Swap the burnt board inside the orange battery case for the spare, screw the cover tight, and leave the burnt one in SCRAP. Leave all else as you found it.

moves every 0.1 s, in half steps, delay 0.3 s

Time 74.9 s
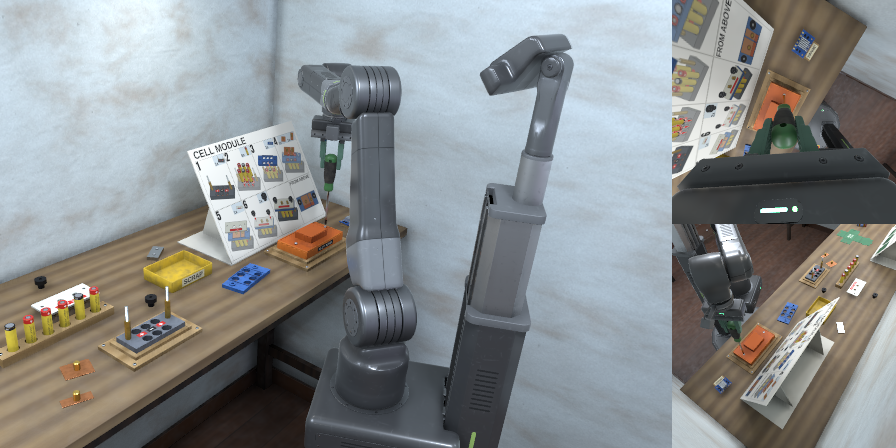C524 R509635643500600500598500482031e523564552

R501498498500612500500
R501498498500612500500
R501498498500612500500
R501500498499610502500
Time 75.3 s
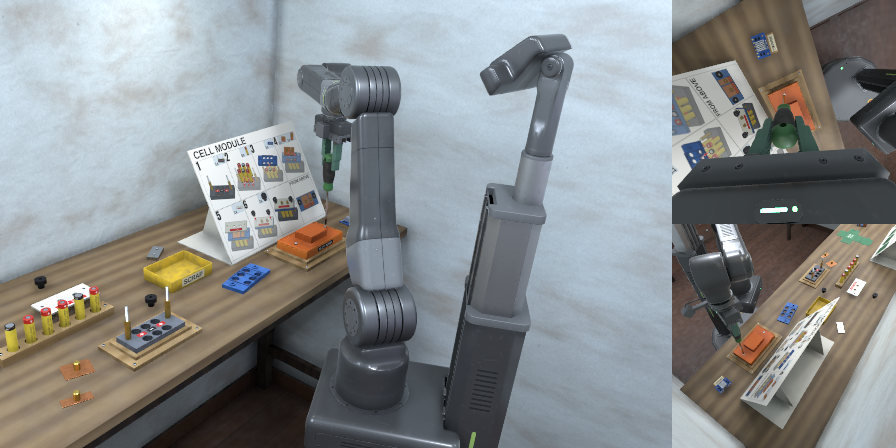C524 R509635643500600500551500414031e523564552

R501500498499610502500
R501498498500612500500
R499498497500612500500
R499498497500612500500
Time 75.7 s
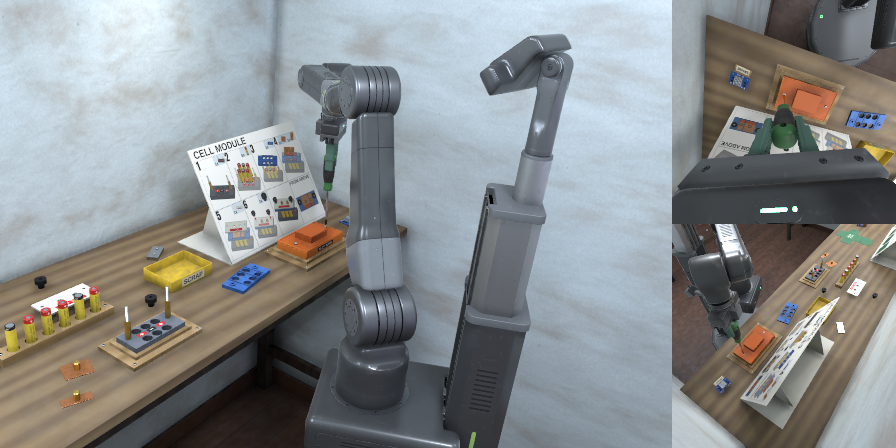C524 R509635643500600500479500402031e523564552

R501498498500612500500
R501498498500610500500
R501498498500610500500
R501498498500612500500
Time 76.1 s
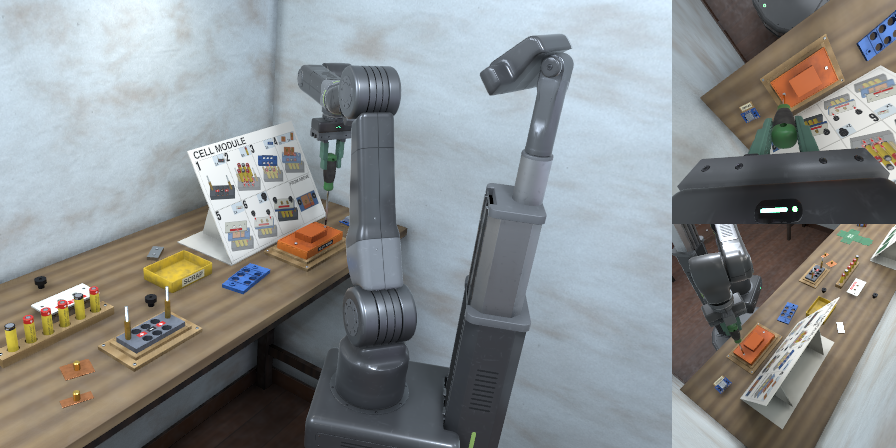C524 R509635643500600500412500452031e523564552

R501498498499612502500
R501498498501612503500
R499498497500612500500
R500498496500610500500
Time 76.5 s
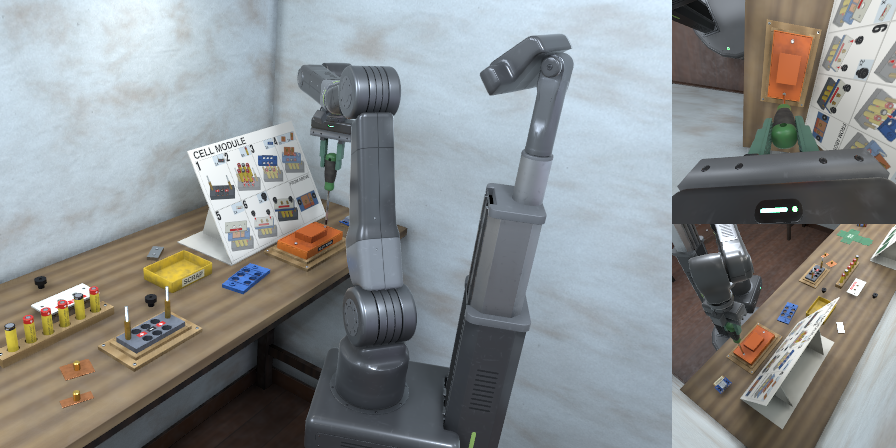C524 R509635643500600500411500545031e523564553

R501500498500602500500
R501508498500564500500
R499514497500514500500
R499510497500456500500
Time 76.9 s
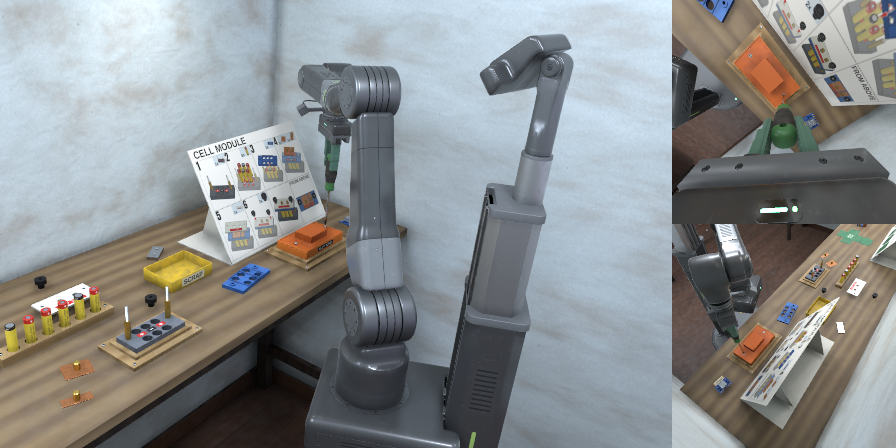C524 R509635643500600500474500597031e523564552

R501504498500410500500
R501504498500392500500
R501504498501388498500
R498504499501386498500
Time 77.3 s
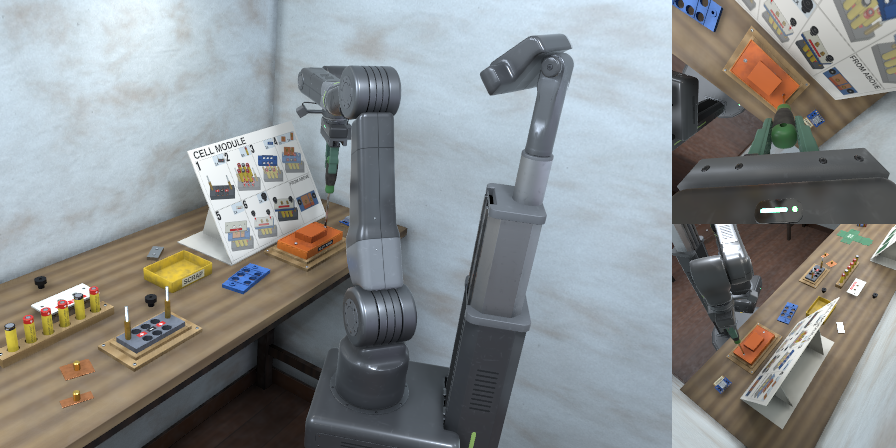C524 R509637643500600500469500595031e523564553

R500504500501386498500
R500504500500386500500
R501504498500386500500
R499504497503386499500
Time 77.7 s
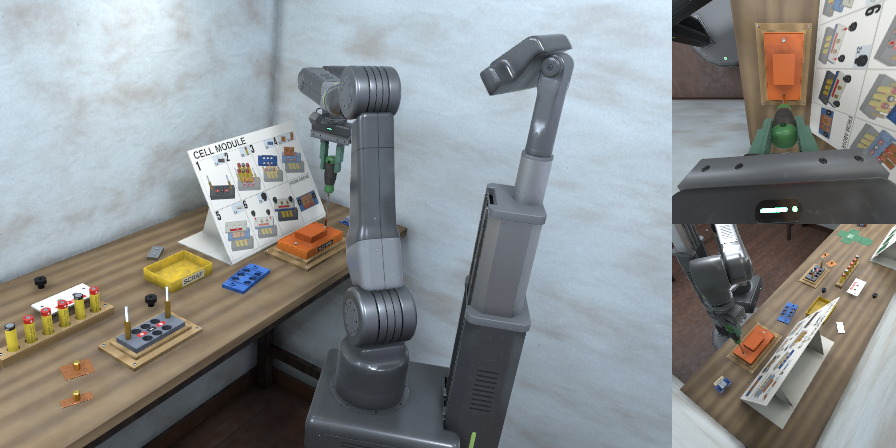C524 R509637643500600500408500539031e523564553

R499504497503388499500
R498504499501388498500
R500504500501386498500
R501504498501386498500
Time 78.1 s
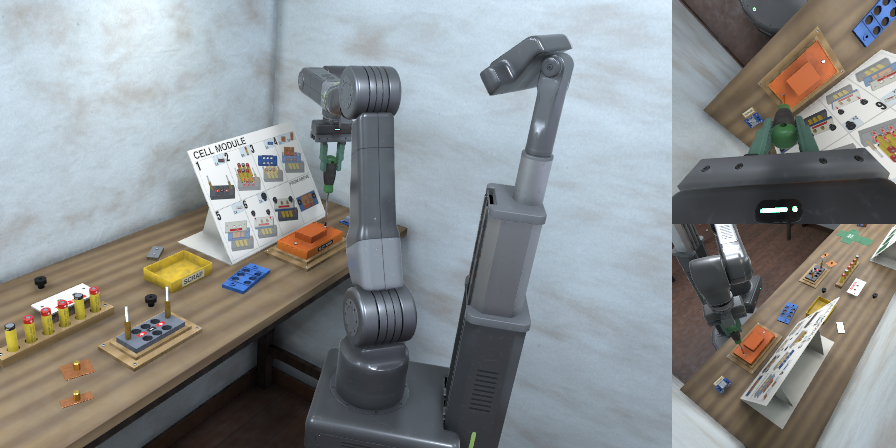C524 R509637643499600500410500456031e523564553

R501504498503386499500
R501504498503386499500
R501504498501386498500
R501504498501388498500
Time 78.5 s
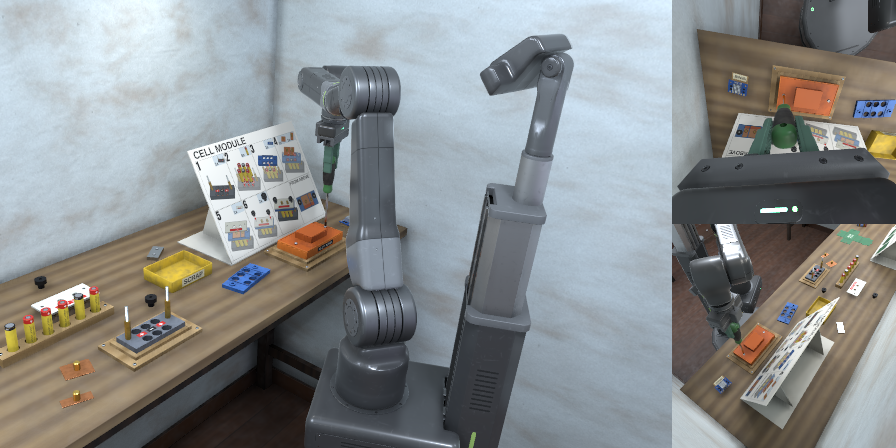C524 R509637643500600500474500403031e523564553

R499504497501388498500
R501504498501386498500
R501504498500386500500
R501504498500386500500
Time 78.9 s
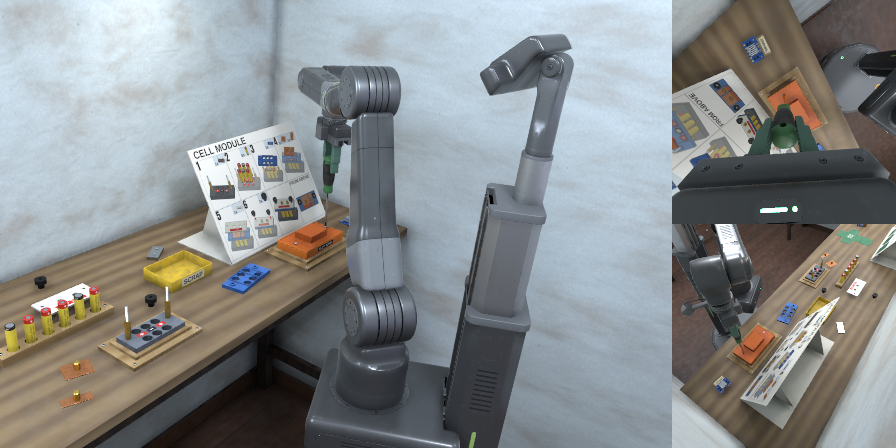C524 R509637643500600500556500417031e523564553

R501504498502394501500
R499504497502434501500
hold
hold
